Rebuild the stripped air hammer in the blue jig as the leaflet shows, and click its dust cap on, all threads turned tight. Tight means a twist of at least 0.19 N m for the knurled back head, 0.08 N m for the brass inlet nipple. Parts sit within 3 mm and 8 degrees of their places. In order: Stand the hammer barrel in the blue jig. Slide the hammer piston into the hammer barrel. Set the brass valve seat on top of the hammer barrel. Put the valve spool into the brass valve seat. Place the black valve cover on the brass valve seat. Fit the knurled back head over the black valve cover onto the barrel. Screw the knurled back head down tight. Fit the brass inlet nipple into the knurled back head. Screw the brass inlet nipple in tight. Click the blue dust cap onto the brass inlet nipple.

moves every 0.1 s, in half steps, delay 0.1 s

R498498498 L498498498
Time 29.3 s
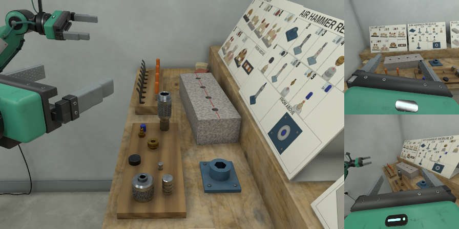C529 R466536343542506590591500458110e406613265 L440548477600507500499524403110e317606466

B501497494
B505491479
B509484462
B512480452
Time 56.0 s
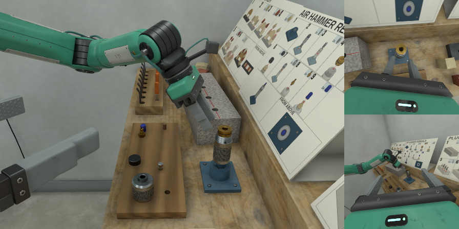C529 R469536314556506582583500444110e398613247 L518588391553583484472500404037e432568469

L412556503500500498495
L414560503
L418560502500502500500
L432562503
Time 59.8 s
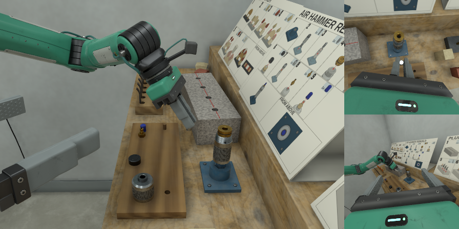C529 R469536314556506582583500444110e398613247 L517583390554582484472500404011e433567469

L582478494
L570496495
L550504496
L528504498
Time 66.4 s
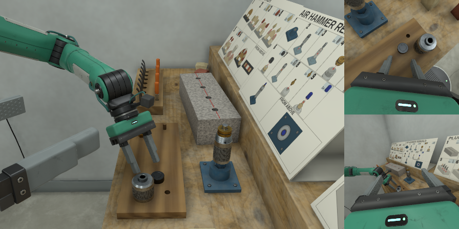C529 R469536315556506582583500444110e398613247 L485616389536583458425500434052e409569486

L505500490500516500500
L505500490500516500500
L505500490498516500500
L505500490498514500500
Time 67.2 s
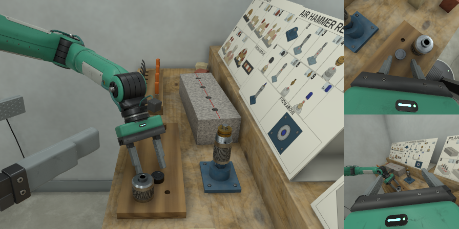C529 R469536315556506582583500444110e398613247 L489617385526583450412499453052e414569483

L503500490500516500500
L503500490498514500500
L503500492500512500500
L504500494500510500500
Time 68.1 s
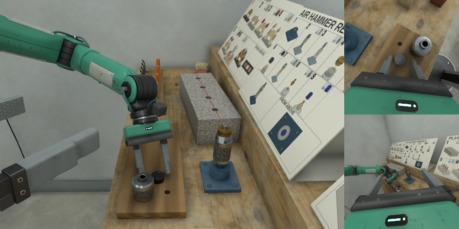C529 R469536315556506582583500444110e398613247 L490618383519583447406500466052e417569480

L504496494
L506494494
L506494494
L504496496
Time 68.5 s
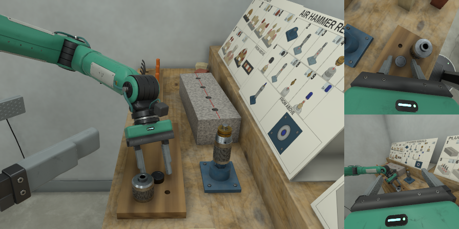C529 R469536315556506582583500444110e398613247 L492617381519583447406500466052e419570479

hold
hold
hold
L498498498500502500460
L498498498500502500460
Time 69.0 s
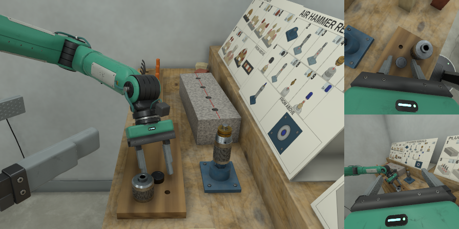C529 R469536315556506582583500444110e398613247 L492617381519583447406500466052e419570479

L498498500500500500460
L498498500500500500490
L498492500500500500490
L498480498500500500490
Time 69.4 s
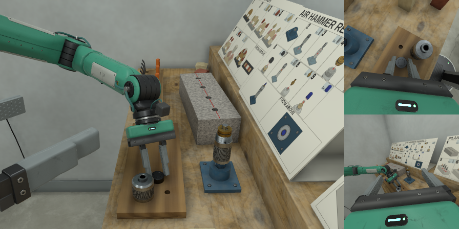C529 R469536315556506582583500444110e398613247 L492617381518583447406499467032e419570479

L500462500500498498500
L504442502500494498500
L516426503500484500500
L533418506500472500500
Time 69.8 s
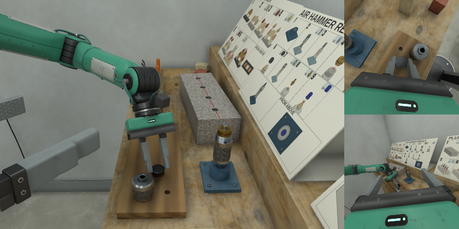C529 R469536315556506582583500444110e398613247 L493608381521582447407500464032e421566480

L549416508500458500500
L559418510500448500500
L565420511500444500500
L569422513500442500500
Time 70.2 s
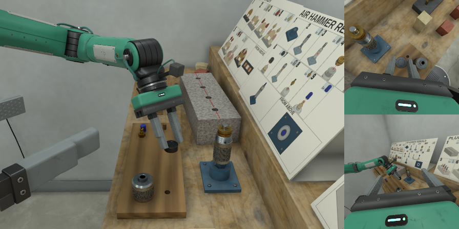C529 R469536315556506582583500444110e398613247 L504591384536583456423499436032e427561477

L571432515500444500500
L575450516500448498500
L577470516500454498500
L573488514500462500500e541488459
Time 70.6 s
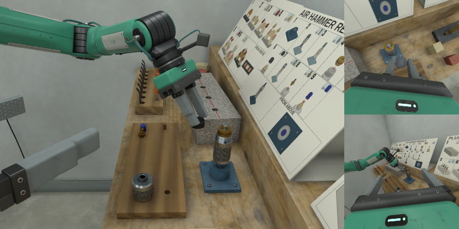C529 R469536314556506582583500444110e398613247 L520579387550583473454499411032e437558470

L559500512502472500500
L541504509502482498500
L520504504500490498500
L506500502
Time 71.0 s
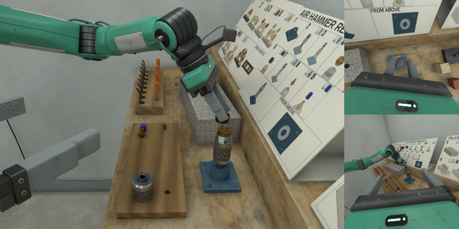C529 R470536314556506582583501444110e398614247 L532579389554583483471499404032e442557465

hold
hold
hold
L500506500
L500512500502498500500
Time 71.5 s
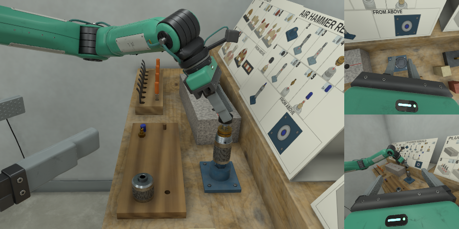C529 R469536314556506582583500444110e398613247 L533579389554582483472499404032e442557464

L498516498
L498516498500500500500
L498514500
L498512502
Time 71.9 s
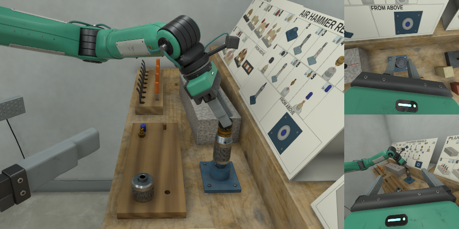C529 R469536314556506582583500444110e398614247 L533583389554583484472500404032e441558464

hold
hold
L498498498
hold
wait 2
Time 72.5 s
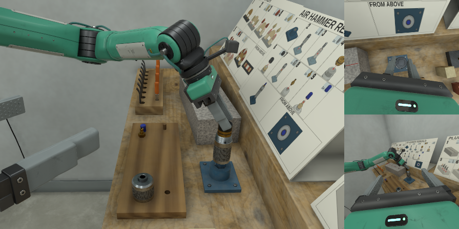C529 R469536314556506582583500444110e398614247 L533585389554583484472500404032e441559464

L498498500500500500513
hold
hold
hold
L494492500
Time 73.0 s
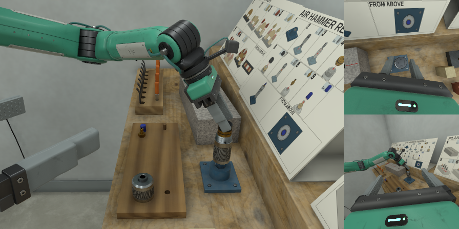C529 R469536314556506582583500444110e398614247 L533585389554583484472500404045e441559464

L488482503
L476474502500496502500
L462468499502488506503
L443480490503472512506
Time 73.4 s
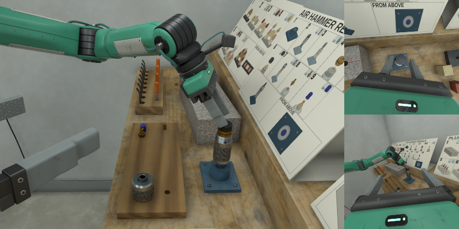C529 R469536315556506582583500444110e398614247 L529580390553584487476500403048e441557465

L426504478504454522500
L413526466502440528505
L409536461500434530500
L407542459494432533505e524510452
